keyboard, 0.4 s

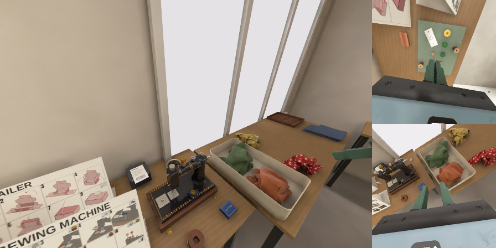R 415 216 252, -16 73 66, 97 1 23, 30. L -642 410 -56, -1 100 0, 47 1 -88, 3. Base. Camera 1464, 0 45 89, 100 0 0

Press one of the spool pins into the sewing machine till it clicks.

L> d85 r52 w50 e4 x3
